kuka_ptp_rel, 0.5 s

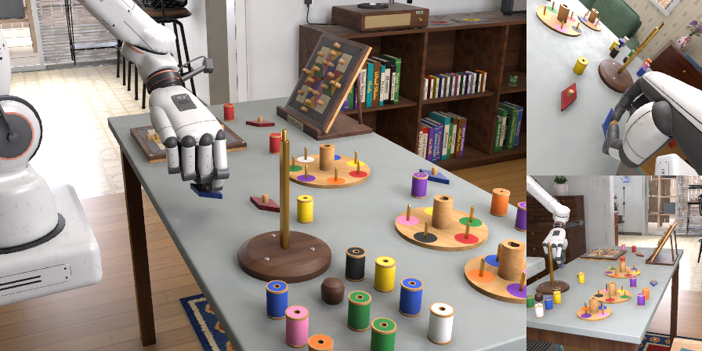R joints -22 -8 143 -66 74 110, 392 -25 809, 2 -5 -100, 16 -99 5, 0, tips 25 51 154, 27 79 156, 9 64 89, -14 59 80, -31 59 73. Torso joints 382. Base. Camera 75 -1003 1246, 38 85 -37, 91 -41 -1

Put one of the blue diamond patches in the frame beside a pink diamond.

PTP_REL {A1 -15.50, A2 6.06, A3 -7.22, A4 1.34, A5 4.69, A6 0.57}
